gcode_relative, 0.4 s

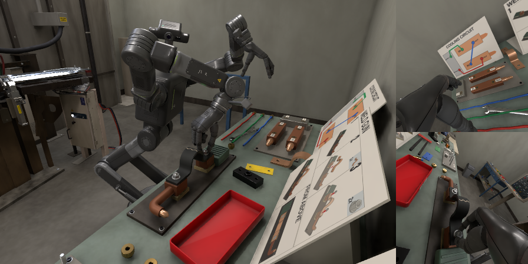R 377 -446 80, -1 0 -100, -71 -71 1, 5, tips 14 32 125, 15 61 127, 6 43 74, -10 40 66, -22 39 59. L 503 -44 266, 0 0 -100, -100 0 0, 96, tips 15 12 123, 21 -106 124, 4 -106 125, -13 -107 122, -28 -104 102. Base. Camera 538 -1095 437, -25 88 -40, 96 28 1

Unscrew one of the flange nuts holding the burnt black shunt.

T1 G91 G1 X-1.0 Y-0.4 Z-0.3 A0.2 B-0.2 C-1.1 S0.0
T1 M100 (thumb) 1.3 8.8 -3.5
T1 M100 (index) 1.7 -8.7 -4.2
T1 M100 (middle) 0.1 -0.1 -1.7
T1 M100 (ring) 0.0 -0.1 -2.5
T1 M100 (little) 0.6 -0.5 -2.7
T2 G91 G1 X-0.5 Y-0.1 Z0.2
